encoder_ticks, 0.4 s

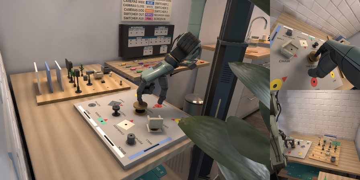R joints -89 3 106 -34 -90 59, 193 465 70, 2 1 -100, 91 41 2, 39, tips 19 17 149, 20 96 150, 8 53 89, -13 48 80. Torso joints 763. Base. Camera 60 1111 397, 27 -88 -40, -95 -32 5
1031,2080,3252,1659,1025,2723,39,19,17,149,20,96,150,8,53,89,-13,48,80,763,0,0,2048

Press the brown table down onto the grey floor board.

1033,2078,3227,1661,1045,2736,39,19,16,149,20,96,150,8,53,89,-13,48,80,763,0,0,2048
